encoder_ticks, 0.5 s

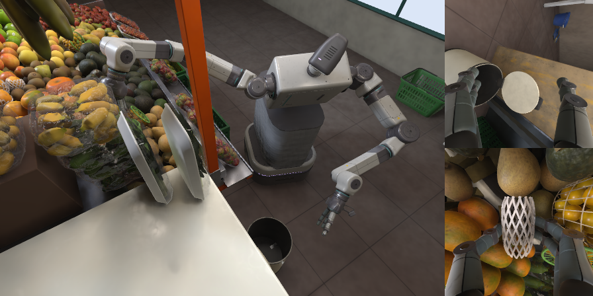R joints 74 124 -31 59 -75 79 49, 414 -879 1053, 42 -45 -79, 22 90 -39, 46, tips 0 -33 146, 12 32 147, -12 28 147. L joints 94 29 -91 98 26 -37 -122, 783 -66 601, 58 -55 -60, 51 -32 79, 126, tips 0 75 146, 12 -74 147, -12 -74 147. Torso joints 13. Camera 1115 -508 1674, -62 4 -79, 12 99 -4
2887,3462,1693,2723,1190,2947,2603,46,0,-33,146,12,32,147,-12,28,147,3115,2375,1011,3167,2341,1627,658,126,0,75,146,12,-74,147,-12,-74,147,13

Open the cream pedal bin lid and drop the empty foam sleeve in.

2869,3493,1727,2717,1208,2982,2599,29,0,-23,144,12,23,146,-12,23,146,3115,2375,1012,3167,2341,1627,659,126,0,75,146,12,-74,147,-12,-74,147,13
